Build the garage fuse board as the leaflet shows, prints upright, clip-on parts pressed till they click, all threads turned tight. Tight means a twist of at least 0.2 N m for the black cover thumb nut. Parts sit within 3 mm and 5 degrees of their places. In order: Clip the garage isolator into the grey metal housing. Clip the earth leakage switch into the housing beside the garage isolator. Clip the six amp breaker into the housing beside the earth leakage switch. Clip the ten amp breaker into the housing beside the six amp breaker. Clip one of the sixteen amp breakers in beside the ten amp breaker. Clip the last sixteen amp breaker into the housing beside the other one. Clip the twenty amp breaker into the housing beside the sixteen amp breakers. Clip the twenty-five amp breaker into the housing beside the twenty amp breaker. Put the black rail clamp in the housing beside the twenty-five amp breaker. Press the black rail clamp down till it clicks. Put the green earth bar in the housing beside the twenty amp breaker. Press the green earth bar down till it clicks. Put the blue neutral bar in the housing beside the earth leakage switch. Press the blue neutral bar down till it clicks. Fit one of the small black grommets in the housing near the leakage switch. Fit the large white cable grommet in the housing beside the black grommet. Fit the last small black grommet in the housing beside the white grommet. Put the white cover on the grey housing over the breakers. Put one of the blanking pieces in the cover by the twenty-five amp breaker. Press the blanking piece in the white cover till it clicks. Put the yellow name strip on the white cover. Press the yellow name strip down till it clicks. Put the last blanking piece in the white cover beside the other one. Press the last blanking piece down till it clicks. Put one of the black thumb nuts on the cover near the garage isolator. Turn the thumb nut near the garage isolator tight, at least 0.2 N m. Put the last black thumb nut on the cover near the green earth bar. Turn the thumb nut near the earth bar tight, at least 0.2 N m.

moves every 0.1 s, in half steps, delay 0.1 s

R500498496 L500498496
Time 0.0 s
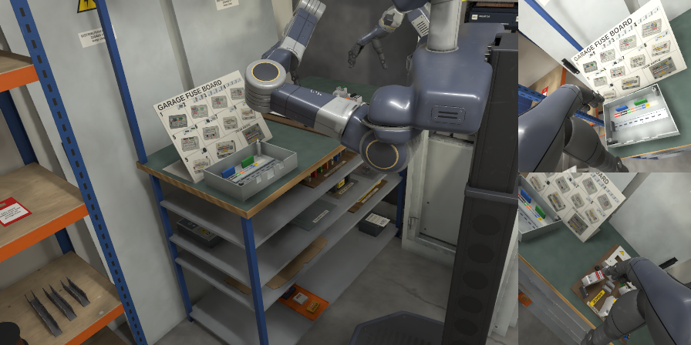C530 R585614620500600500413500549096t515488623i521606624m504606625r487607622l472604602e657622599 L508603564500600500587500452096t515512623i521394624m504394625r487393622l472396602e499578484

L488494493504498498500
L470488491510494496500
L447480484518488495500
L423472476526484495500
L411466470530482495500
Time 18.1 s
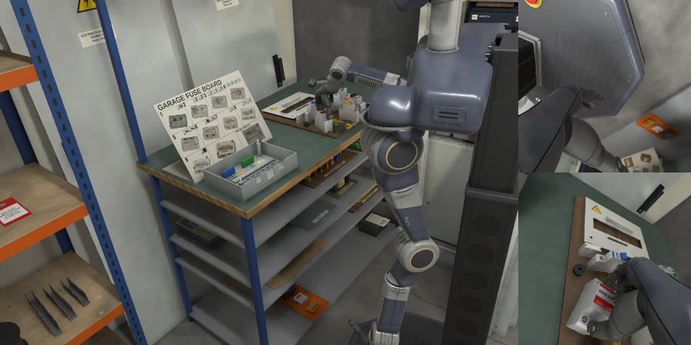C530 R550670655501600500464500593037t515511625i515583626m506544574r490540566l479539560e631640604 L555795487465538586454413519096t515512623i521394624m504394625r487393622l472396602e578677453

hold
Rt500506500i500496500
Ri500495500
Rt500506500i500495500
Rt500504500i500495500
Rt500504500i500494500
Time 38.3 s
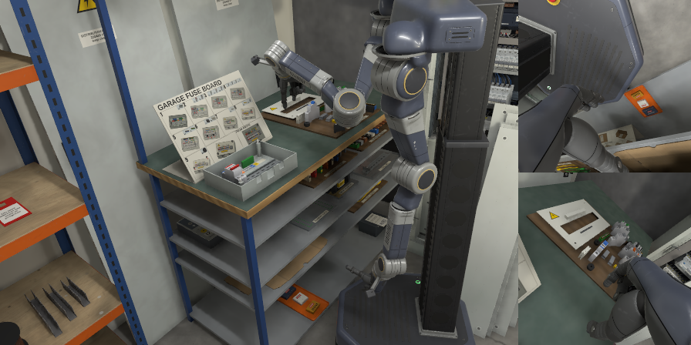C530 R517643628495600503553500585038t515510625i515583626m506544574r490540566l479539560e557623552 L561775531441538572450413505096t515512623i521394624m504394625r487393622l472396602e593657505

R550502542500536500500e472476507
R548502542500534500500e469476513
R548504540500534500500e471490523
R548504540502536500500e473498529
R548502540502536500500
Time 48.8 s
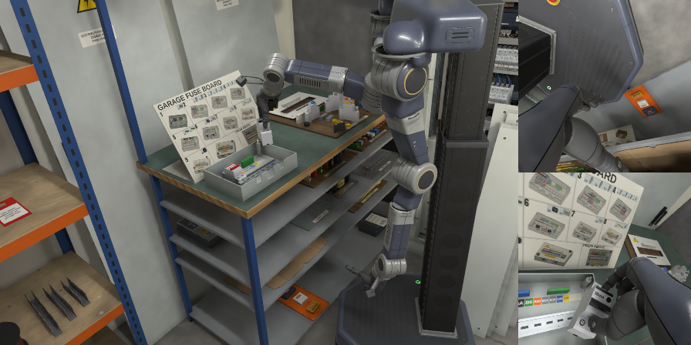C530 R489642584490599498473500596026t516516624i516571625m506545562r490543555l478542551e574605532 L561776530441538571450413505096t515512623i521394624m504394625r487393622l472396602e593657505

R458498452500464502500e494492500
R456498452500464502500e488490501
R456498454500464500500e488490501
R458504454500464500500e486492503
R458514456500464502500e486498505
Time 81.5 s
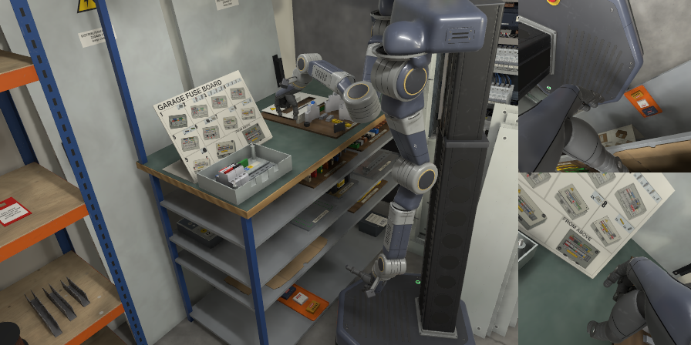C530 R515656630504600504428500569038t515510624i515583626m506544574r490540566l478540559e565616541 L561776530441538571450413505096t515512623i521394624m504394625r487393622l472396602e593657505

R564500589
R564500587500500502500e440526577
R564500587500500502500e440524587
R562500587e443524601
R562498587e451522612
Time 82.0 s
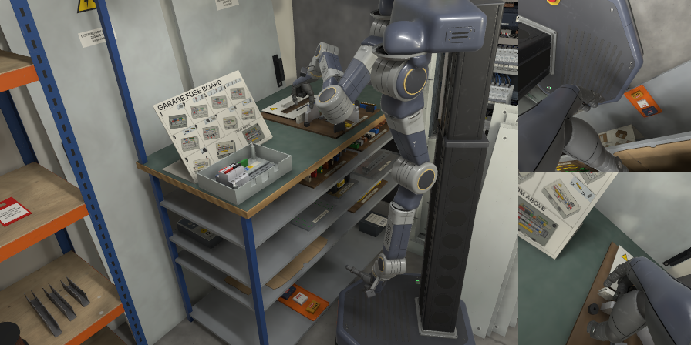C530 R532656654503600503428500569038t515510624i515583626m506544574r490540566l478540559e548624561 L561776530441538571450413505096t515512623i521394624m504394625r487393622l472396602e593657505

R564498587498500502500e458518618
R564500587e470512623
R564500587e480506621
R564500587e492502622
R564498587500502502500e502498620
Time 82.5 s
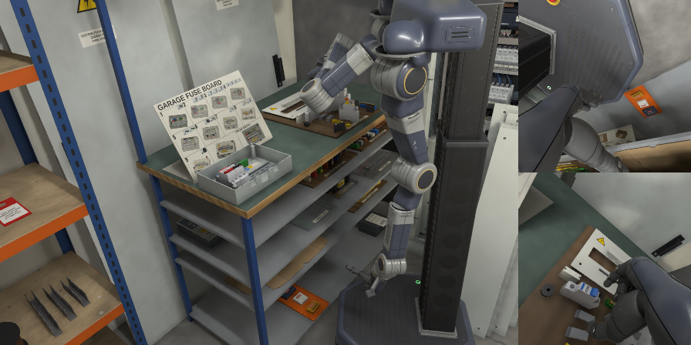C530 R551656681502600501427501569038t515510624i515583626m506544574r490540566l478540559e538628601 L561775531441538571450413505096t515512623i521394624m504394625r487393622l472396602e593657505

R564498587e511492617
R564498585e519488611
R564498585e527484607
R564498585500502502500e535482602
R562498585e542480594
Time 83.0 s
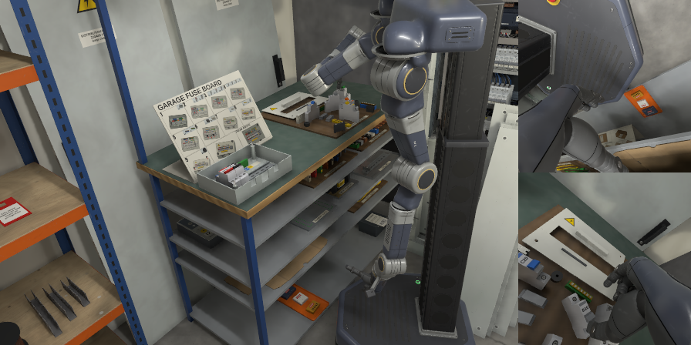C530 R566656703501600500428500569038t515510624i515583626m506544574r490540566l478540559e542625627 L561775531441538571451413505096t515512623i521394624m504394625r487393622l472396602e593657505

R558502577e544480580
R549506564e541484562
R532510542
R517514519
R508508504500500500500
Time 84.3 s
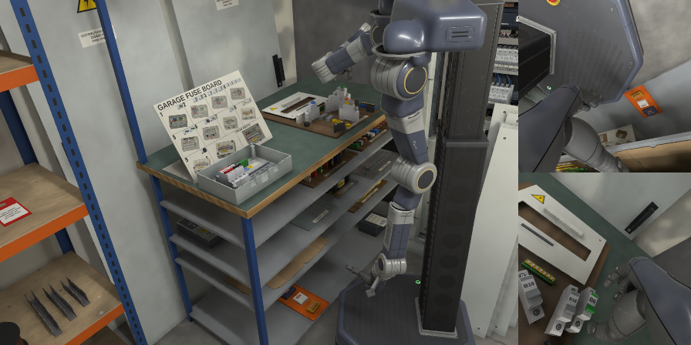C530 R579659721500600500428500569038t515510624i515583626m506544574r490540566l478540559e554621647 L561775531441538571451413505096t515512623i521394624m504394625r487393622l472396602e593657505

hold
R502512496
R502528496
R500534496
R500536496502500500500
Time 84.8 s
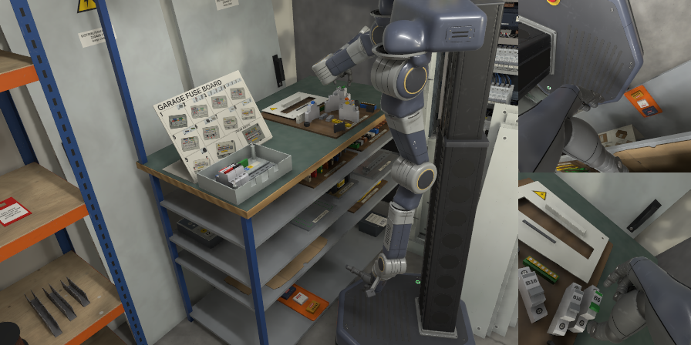C530 R579664720500600499428500569038t515510624i515583626m506544574r490540566l478540559e555623646 L561775531441538571451413505096t515512623i521394624m504394625r487393622l472396602e593657505

R502532496
R500524498
R500514498
hold
hold
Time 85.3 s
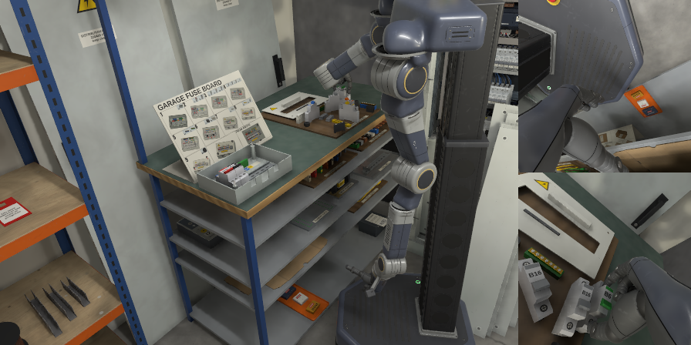C530 R579670720500600500428500569038t515510624i515583626m506544574r490540566l478540559e556626644 L561775531441538571451413505096t515512623i521394624m504394625r487393622l472396602e593657505

hold
Rt500505500i500495500
hold
Ri500495500
Rt500504500i500495500
Ri500494500
Rt500504500i500494500
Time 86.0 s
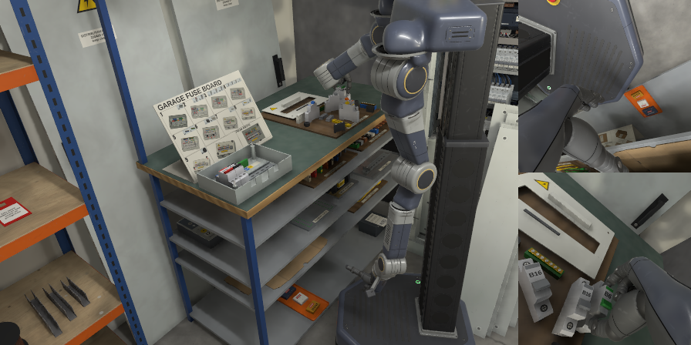C530 R579670720500600500428500569030t514515624i515577626m506544574r490540566l478540559e556626644 L561775531441538571451413505096t515512623i521394624m504394625r487393622l472396602e593657505

Rt500504500i500497500
Ri501496499
Rt501509499i501490498m500500498r500500498l501500498
Rt502515497i502484496m500500497r500500497
R502486498t502516497i502484497m500500497l501500497e496490506
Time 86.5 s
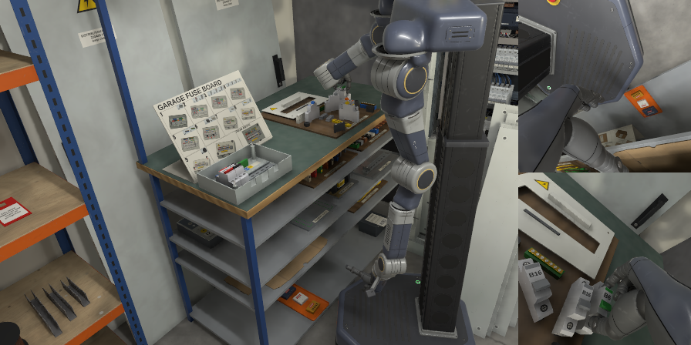C530 R579670720500600500428500569026t515518624i515573625m506544573r490540564l479540558e556626644 L561775531441538571451413505096t515512623i521394624m504394625r487393622l472396602e593657505

R502464498t501516497i502483497m500500497r500500497e492482510
R500438498m500500497r500500497l500500498e491474514
R500416496i502483496m500500497r500500497l500500498e491468520
R498406490m500500497r500500497l500500498e487464517
R491408480e482466507
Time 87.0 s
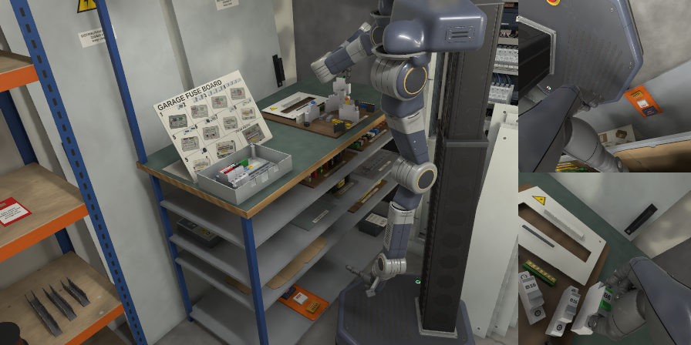C530 R579656720500600500428500569025t515518624i515572626m506544568r490540560l479540555e554621647 L561776531441538571451413505096t515512623i521394624m504394625r487393622l472396602e593657505

R474426459m500500497r500501497l500501498e471478485
R455456434e458498454
R444480417m500500497l500501498e453514430
R442492411m500501498r499501499e456520418
R442498409e464522410
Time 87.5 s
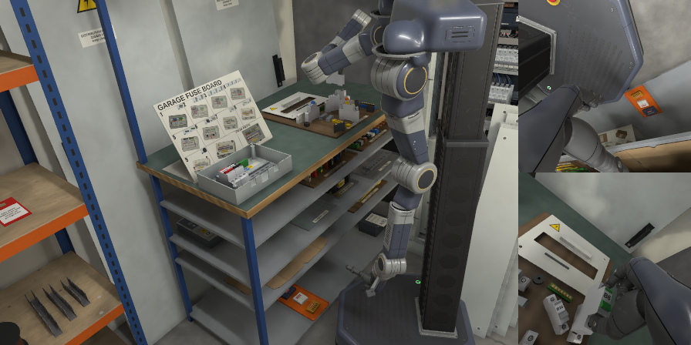C530 R568642704500600501428500569025t515518624i515572625m506544564r491541557l478541552e544618638 L561775531441538571450413505096t515512623i521394624m504394625r487393622l472396602e593657505

R444500411e469520402
R444498411r500502499l500501499e475518399
R442498411e483518393
R440498411e493516388
R442498411e503512384
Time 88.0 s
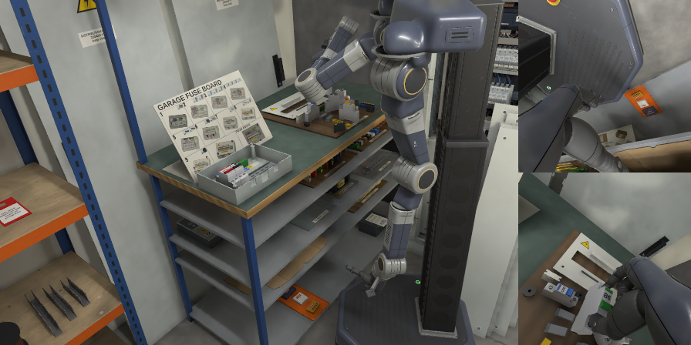C530 R551642680500600501428500570026t515518624i515572625m506545563r490543556l478542551e536624610 L561775531441538571450413505096t515512623i521394624m504394625r487393622l472396602e593657505

R442498411e515510383
R442498411e527510383
R440498411e539508386
R440498411e549506390
R442498411e559504401
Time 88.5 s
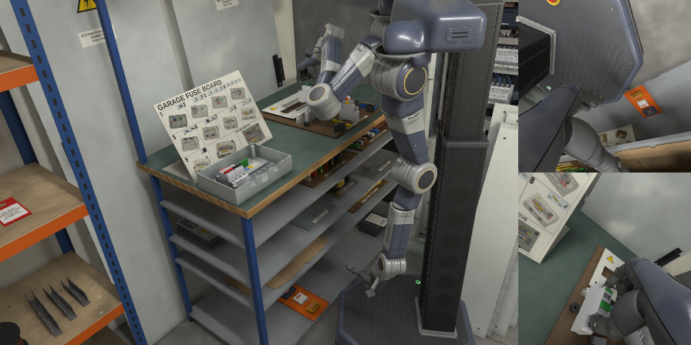C530 R534642656500600501428500570026t515518624i515572625m506545563r490543556l478542551e542627577 L561776530441538571450413505096t515512623i521394624m504394625r487393622l472396602e593657505

R442498411e564502411
R440498411e564498423
R440498411e561496435
R442498411e559494447
R442500413e552494456
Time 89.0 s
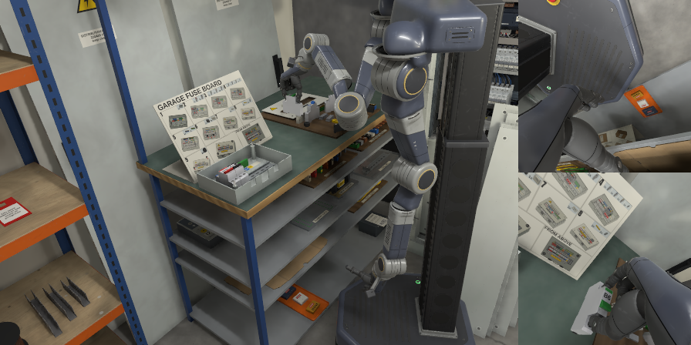C530 R517642631500600501428500570026t515518624i515572625m506545563r490543556l478542551e559627553 L561776530441538571450413505096t515512623i521394624m504394625r487393622l472396602e593657505

R442500413e544492466
R442498413e535490472
R442498413e527488477
R442498413498498502500e519486481
R442498413e511486484
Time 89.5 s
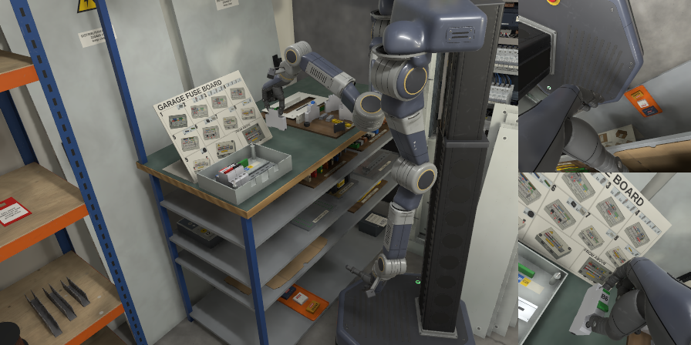C530 R498642605500600500428500569026t515518624i515572625m506545563r490543556l478542551e572624543 L561776530441538571450413505096t515512623i521394624m504394625r487393622l472396602e593657505

R442498413e503484488
R442498415e496482490
R444498415500500500500e490480492
R444498413e484478493
R442500413e478476495
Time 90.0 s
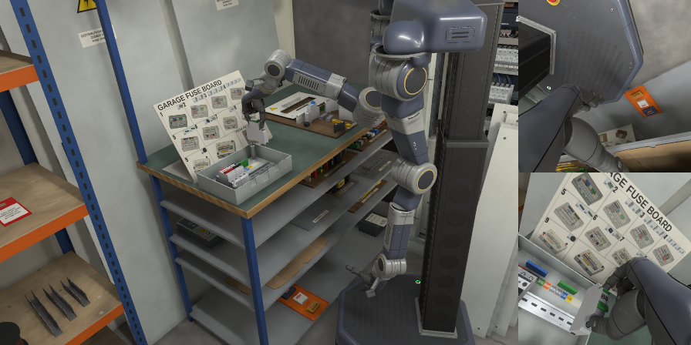C530 R483642583501600500428500569026t515518624i515572625m506545563r490543556l478542551e571620540 L561776530441538571450413505096t515512623i521394624m504394625r487393622l472396602e593657505

R446506421e476478499
R455514432e478484503
R470522453
R485526475
R498520494
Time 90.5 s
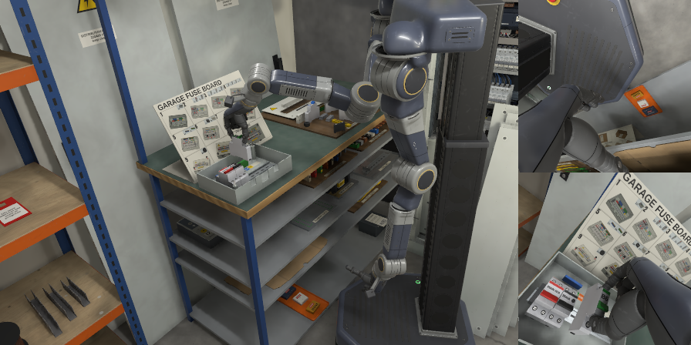C530 R470646564501600501428500569026t515518624i515572625m506545563r490543556l478542551e566616541 L561776530441538572450413505096t515512623i521394624m504394625r487393622l472396602e593657505

hold
hold
R502498502
hold
R502510504
R502530510502500502500
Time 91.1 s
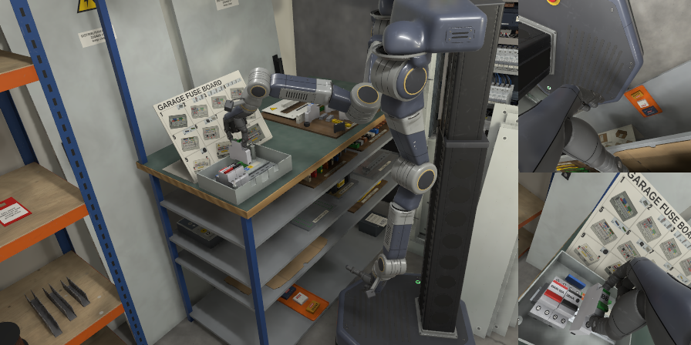C530 R470649564500600500427500569026t515518624i515572625m506545563r490543556l478542551e566617541 L561776530441538571450413505096t515512623i521394624m504394625r487393622l472396602e593657505

R502548510504502502500
R504562506
R502562502e508522510
R500552500
R500536496
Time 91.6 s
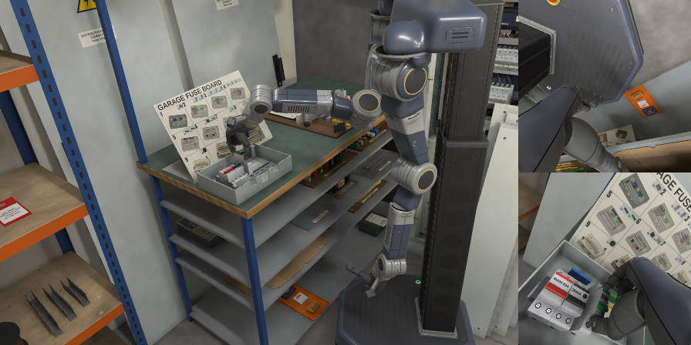C530 R470662566499600502428498570026t515518624i515572625m506545563r490543556l478542551e567623544 L561776530441538571450413505096t515512623i521394624m504394625r487393622l472396602e593657505

R502526500
R502516500
hold
hold
R502506500
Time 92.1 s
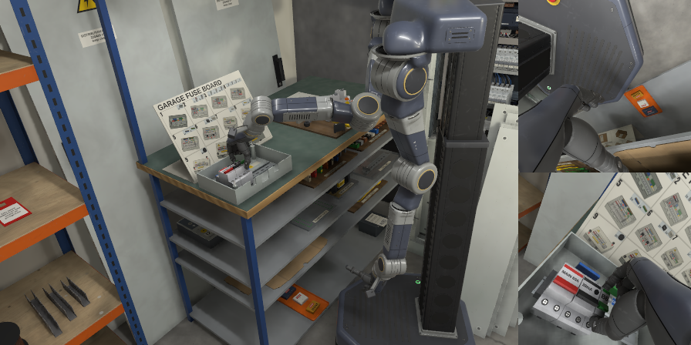C530 R469669565499600502428498569026t515517624i515572625m506545563r490543556l478542551e568626546 L561775530441538571450413505096t515512623i521394624m504394625r487393622l472396602e593657505

R502514500
R504524502
R504534502t503517497i502485497
R504544502
R502544502
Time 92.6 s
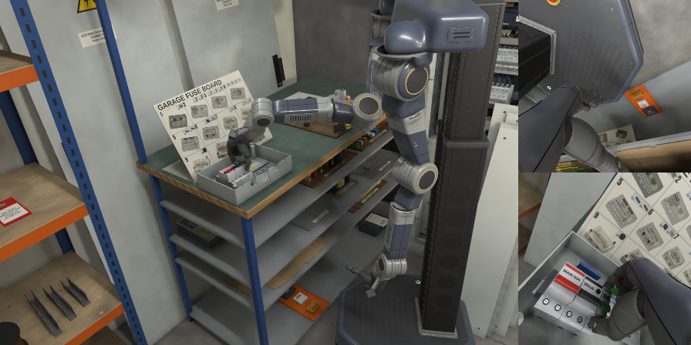C530 R469671565498600502428497569026t514517624i515571625m506545563r490543556l478542551e568627547 L561775530441537571451413505096t515512623i521394624m504394625r487393622l472396602e593657505

R504548502
R504554502
hold
R504552502
R502538504
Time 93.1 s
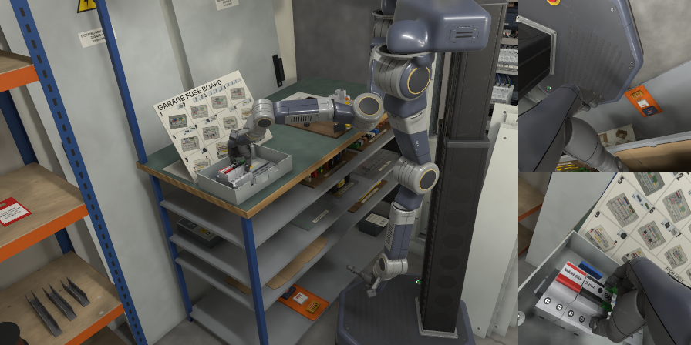C530 R469671565497600501428498569026t514517623i515572625m506545563r490543556l478542551e567627547 L561775530441537571451413505096t515512623i521394624m504394625r487393622l472396602e593657505

R504524502
R504508502e506498496
R504494502e504492492
R504492502
hold
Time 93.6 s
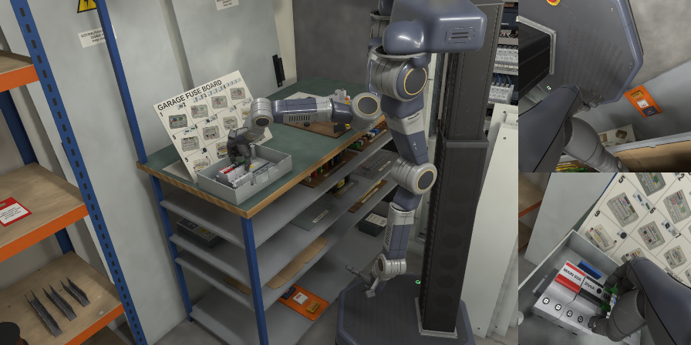C530 R469671565500600501428499569026t515517624i516572625m506545563r490543556l478542551e568626546 L561776530441538571450413505096t515512623i521394624m504394625r487393622l472396602e593657505

hold
Rt501517497
Rt500512498i501488497
R502494500t500504499i500496499
Rt500499500i500501500
R502492502t500498500i500502500
R502490502t500497500i500503500
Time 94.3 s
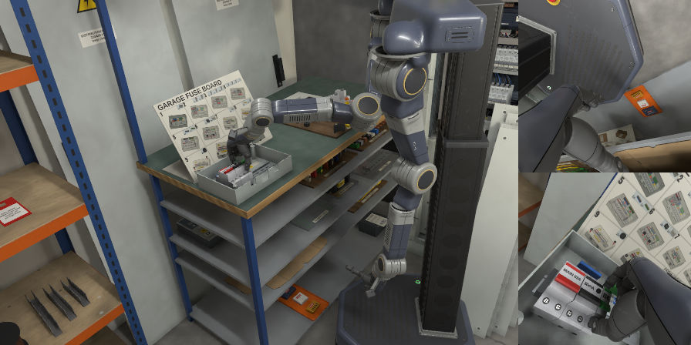C530 R469670565499600502428498569028t515516624i516573626m506545563r490543556l478542551e568626546 L561775530441538571450413505096t515512623i521394624m504394625r487393622l472396602e593657505

R504486502t500496500i500504500
R506476504500502500500t500494500i500509500m500499505r500498504l500498504
R515460515498512500500t501497500m500498507l500499503
R529452529498522500500m500499507r500498507l501498505
R538464540500528500500m500500506r500499504l501500503
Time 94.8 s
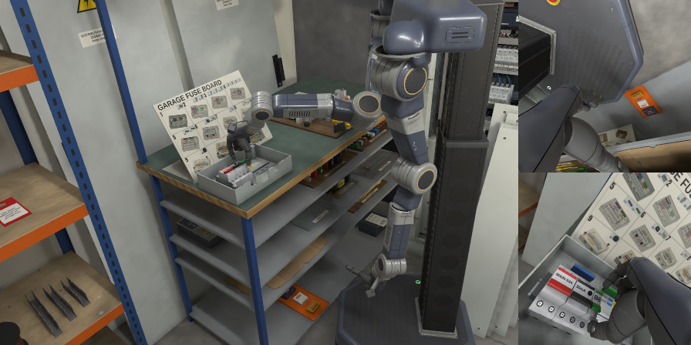C530 R471664566499600501431499572037t515510624i516582626m506543567r490542559l478541553e568624545 L561776530441538571450413505096t515512623i521394624m504394625r487393622l472396602e593657505

R544482546500532500500r500500504l500500503
R546494546500536500500r500500502l500500502
R546498548500536502500i499500500m500500501r500500502e510504496
R546500548500536502500t499500500r500500502l500500501e510502496
R546500546500536500500l500500501
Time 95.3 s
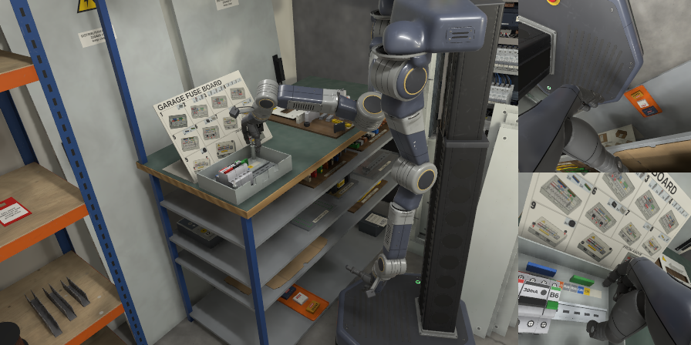C530 R483659580498600501460498591038t516510624i515584626m506543574r490541565l478540558e572625543 L561776530441538571450413505096t515512623i521394624m504394625r487393622l472396602e593657505

R546500546500536500500r500499501
R546500548498536500500
R546500548500534500500
R546500548500534500500l501499501
R546498546500536502500e498500500
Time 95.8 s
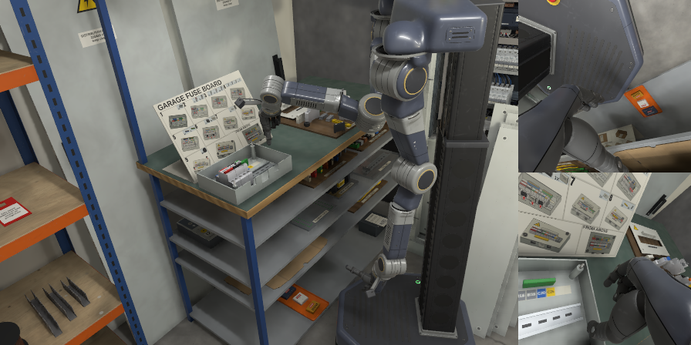C530 R495659591498600501490499599038t515510624i515583625m506543574r490540566l478540559e573627544 L561776530441538571450413505096t515512623i521394624m504394625r487393622l472396602e593657505

R546498546500536502500e496498500
R546500546500534500500e494500504
R546500548500536500500e490502506
R544500546500536500500e488502505
R544500546502534500500e488500507
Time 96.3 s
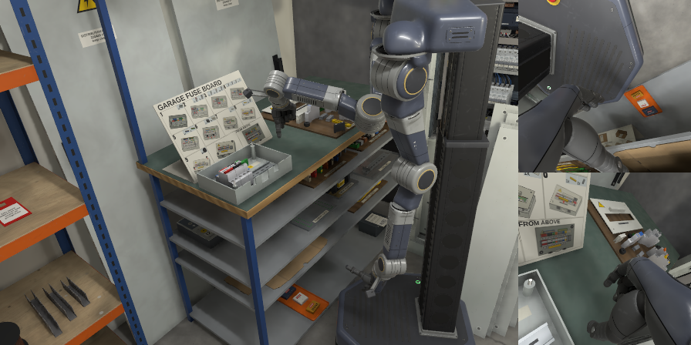C530 R508659605497600502527499596038t515510624i515583625m506543574r490540566l479539560e571627545 L561776530441538571450413505096t515512623i521394624m504394625r487393622l472396602e594657505

R546498546502536502500
R546498546500536502500
R546500546500536500500
R546500546500534500500
R546500546502534500500
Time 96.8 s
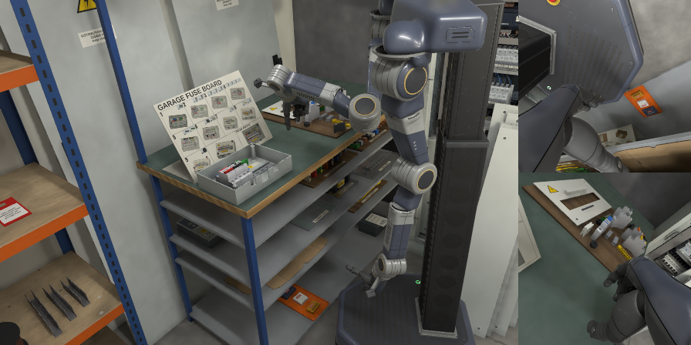C530 R519659617497600503555499583038t515510624i515583625m506543574r490540566l479539560e568627547 L561776530441538571450413505096t515512623i521394624m504394625r487393622l472396602e593657505

R546500546502536500500e471492513
R544498546500536502500e462474504
R544498546500536502500e460472506
R546500546502534500500e463486518
R546500546502534500500
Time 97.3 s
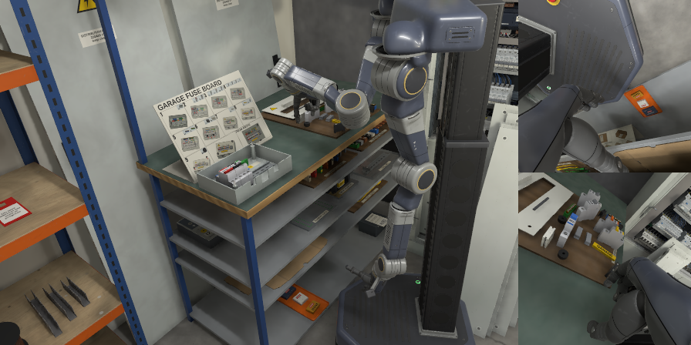C530 R531659629497600504580500560038t515510624i515583625m506543574r490540566l479539560e559624550 L561775530441538571450413505096t515512623i521394624m504394625r487393622l472396602e593657505

R544500546502536500500
R544498546502536500500
R546498546502534502500
R546500546502534502500e454478538
R546500546502536500500e446464540
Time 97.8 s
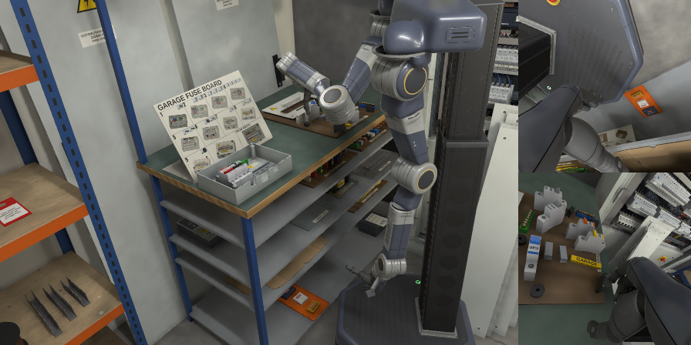C530 R544659642498600507596500529038t515510624i515583625m506543574r490540566l479539560e549623560 L561775530441538571450413505096t515512623i521394624m504394625r487393622l472396602e593657505

R544498544500536500500e452476550
R544500544502536500500e461492560
R544500546502534500500e467496565
R546500546502534500500e471496569
R546498546502536500500e475496573
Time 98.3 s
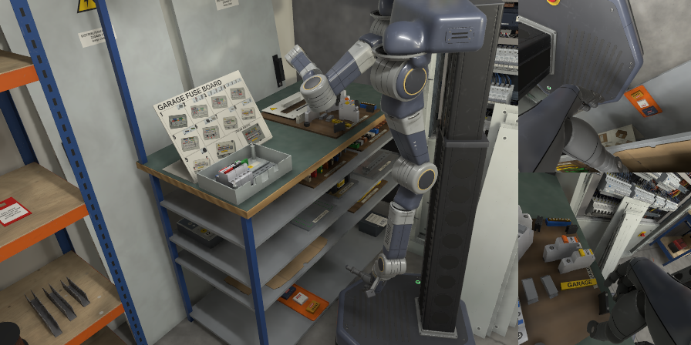C530 R556659655501600508600500495038t515510624i515583625m506543574r490540566l479539560e537618575 L561776531441538572450413505096t515512623i521394624m504394625r487393622l472396602e593657505

R544498544502536500500e476492577
R544500544502534500500e482492581
R546500544502534500500e486490581
R546498544502536500500
R546498546502536498500e494482586
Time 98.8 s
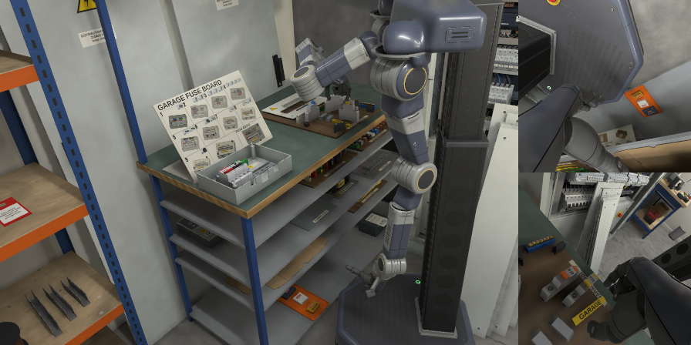C530 R568659668503600508592500462038t515510624i515583625m506543574r490540566l479539560e531616597 L561775531441538571451413505096t515512623i521394624m504394625r487393622l472396602e593657505

R544500544502534498500e494466586
R538500538502530500500e498466576
R531498531502524500500
R519498517502514500500
hold
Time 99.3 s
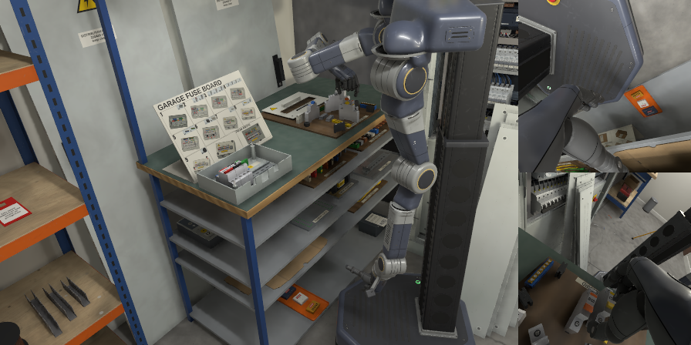C530 R579659680507599508577500436038t515510624i515583625m506543574r490540566l479539560e531609619 L561775531441538571451413505096t515512623i521394624m504394625r487393622l472396602e593657505

hold
hold
R498512494
R498526494498498500500
R498534496
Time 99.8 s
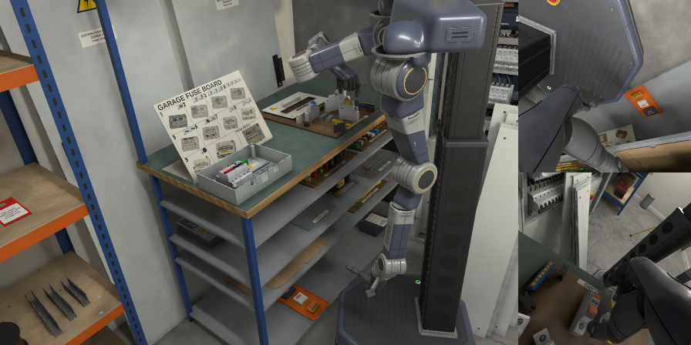C530 R580660680507599508575500434038t515510624i515583625m506543574r490540566l479539560e531610619 L561775531441538571450413505096t515512623i521394624m504394625r487393622l472396602e593657505

R500538498500500500500
R502534496
R502526496
R500514498
hold
